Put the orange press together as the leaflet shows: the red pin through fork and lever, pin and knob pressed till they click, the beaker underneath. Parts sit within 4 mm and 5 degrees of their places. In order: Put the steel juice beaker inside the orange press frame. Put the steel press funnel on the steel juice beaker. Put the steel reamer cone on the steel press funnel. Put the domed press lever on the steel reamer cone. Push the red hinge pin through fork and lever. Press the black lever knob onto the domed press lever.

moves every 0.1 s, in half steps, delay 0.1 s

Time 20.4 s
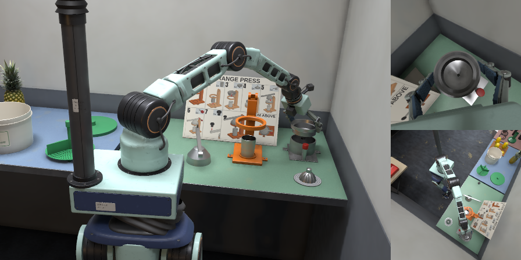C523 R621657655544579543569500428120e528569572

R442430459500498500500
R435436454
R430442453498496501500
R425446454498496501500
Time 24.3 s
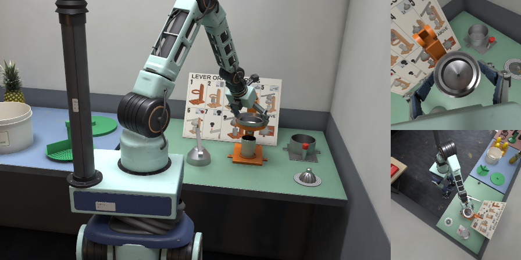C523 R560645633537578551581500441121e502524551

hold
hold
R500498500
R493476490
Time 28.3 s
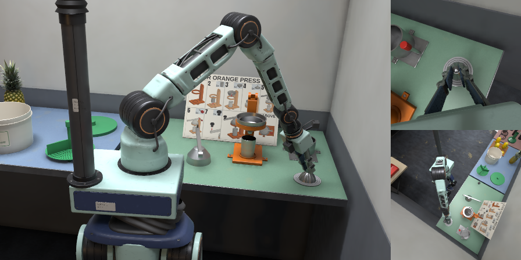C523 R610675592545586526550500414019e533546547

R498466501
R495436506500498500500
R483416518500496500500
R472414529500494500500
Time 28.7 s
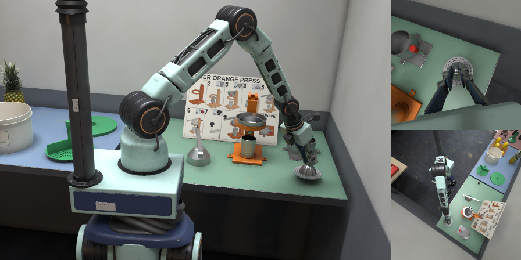C523 R609666593544586527551500414019e530541546

R465410536499492498500
R459412538498490501500
R454414542500486500500
R449418546500484500500
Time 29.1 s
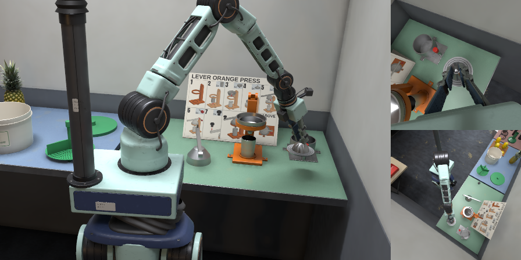C523 R601646601542586529557500418019e517530546

R443426548500482500500
R439430551500480500500
R434436552500478500500
R430442553501478502500
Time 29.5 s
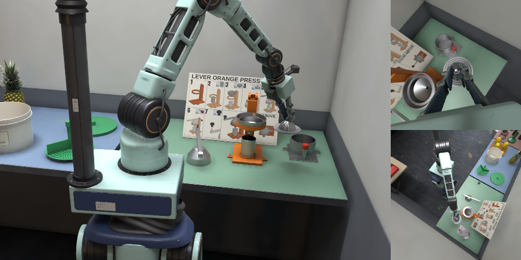C523 R589632610539585534567500426019e505521543

R425450557501478502500
R423458558500480500500
R420478560500484500500
R421502557500490500500
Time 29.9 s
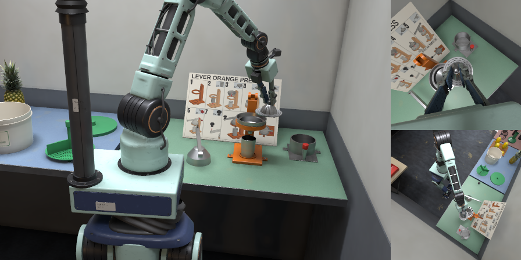C523 R571620623532586541579500439019e496517540

R440528543
R460542527501498502500
R482528513
R495510504
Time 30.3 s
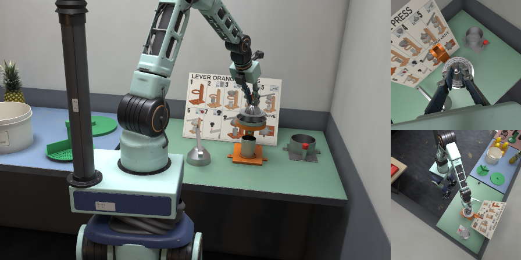C523 R559626632530586542581500441019e492517545

R497500500
hold
R500500500
R500506500498500501500
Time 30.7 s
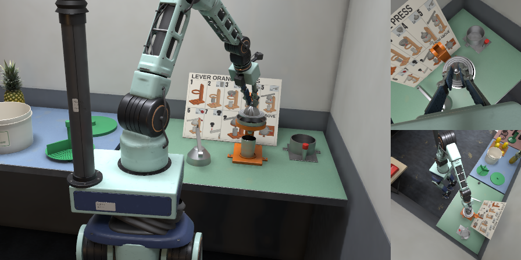C523 R559626632530586542581500441019e492518545

R500514500
R500522500497498500500
R499526498
R500524500500500500500
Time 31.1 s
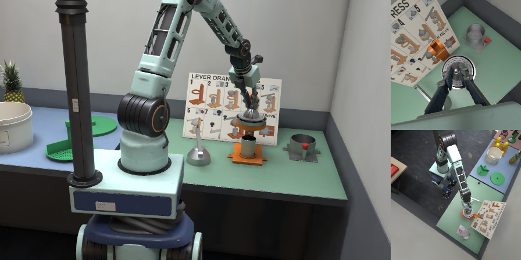C523 R559630632529586541582500442019e493519547

R500520500
R500512500
hold
hold
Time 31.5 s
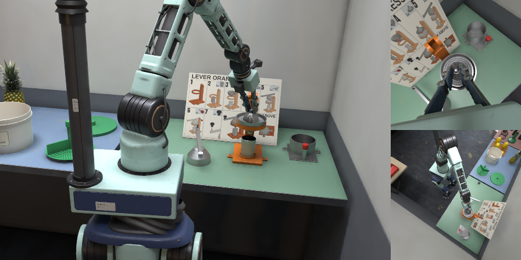C523 R559633632530586541581500442019e495520549

R502502499500500500531
hold
R500502500
hold
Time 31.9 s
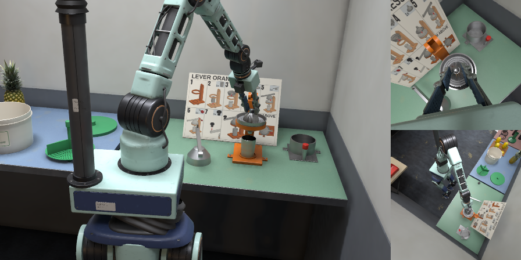C523 R559634632530586541581500442038e495520549

hold
hold
R495480494500502500500
R485446484500504500500
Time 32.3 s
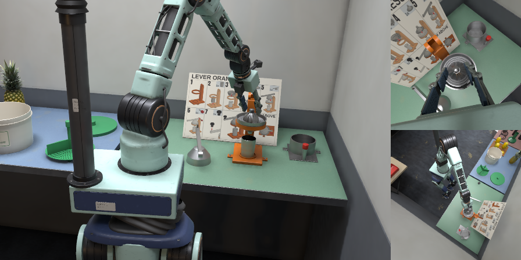C523 R559634632530586541581500442050e495520549

R472444483500518503500
R466474491501538504500
R461506504501550504500
R460518507501556504500
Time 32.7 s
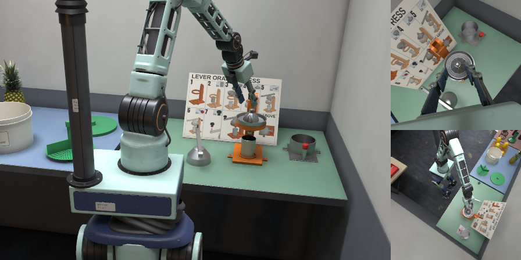C523 R554625629534587537572502430050e484516546

R463520508501558504500
R463522508501558504500
R462524509501558504500
R462524509502558503500
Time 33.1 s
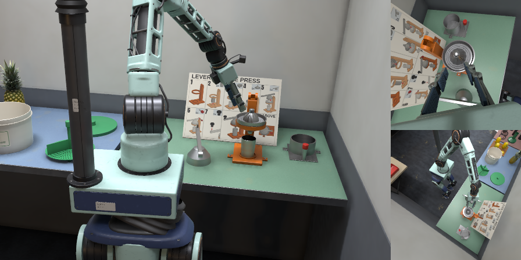C523 R544630630543588518531505405050e469521558

R460526507504558505500
R460526507502558506500
R462524506502558506500
R462526506502558506500
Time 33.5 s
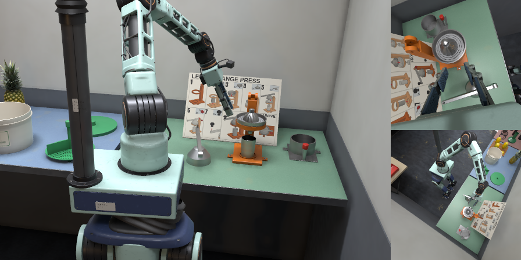C523 R535635632544590500486506401050e458531569

R462526506501556504500
R460524507501556504500
R460524507502558506500
R463526508502558506500
